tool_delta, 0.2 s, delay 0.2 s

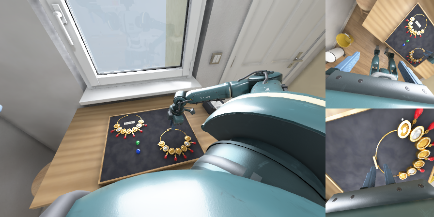R 58 533 400, -13 99 -3, 24 0 -97, 23. L -344 127 100, 0 100 0, 77 0 64, 110. Base. Head -39 44. Camera 1404, 0 69 72, 100 0 0

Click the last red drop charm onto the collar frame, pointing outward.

R552403498506509570500 L500500500 B500500500 E501500
